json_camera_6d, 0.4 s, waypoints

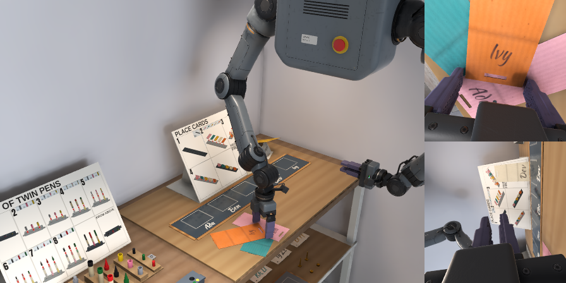R 504 94 1770, -76 -28 59, -1 91 42, 16. L 181 305 1670, -1 90 43, -35 -40 85, 94. Base. Camera 1004, 1 -91 -42
{"right": {"position": [0.504, 0.094, 1.770], "rotation": [0.649, -0.308, 0.696, -0.013, 0.910, 0.415], "gripper": 0.016}, "left": {"position": [0.181, 0.305, 1.670], "rotation": [-0.938, 0.141, -0.318, -0.347, -0.402, 0.847], "gripper": 0.094}, "base": [0.000, 0.000, 0.000]}

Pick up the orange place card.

{"right": {"position": [0.503, 0.094, 1.770], "rotation": [0.649, -0.308, 0.696, -0.013, 0.909, 0.416], "gripper": 0.016}, "left": {"position": [0.180, 0.310, 1.672], "rotation": [-0.937, 0.139, -0.319, -0.348, -0.405, 0.845], "gripper": 0.094}, "base": [0.000, 0.000, 0.000]}
